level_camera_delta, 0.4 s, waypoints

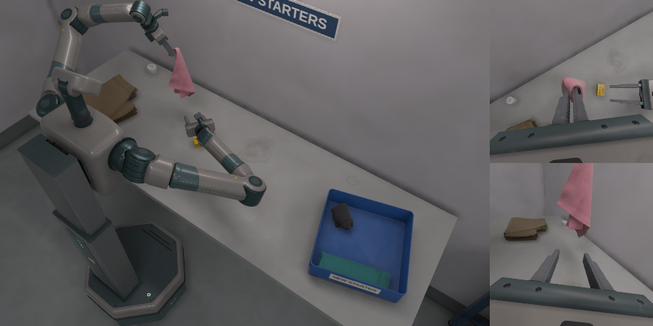R -226 1350 1369, -34 36 87, 93 0 36, 59. L -319 1102 1544, 36 91 22, 53 0 -85, 8. Base. Camera 1565, 2 78 63, 100 -2 0

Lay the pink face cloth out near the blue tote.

R495493500501502500497 L500508500501475500498 B500500500
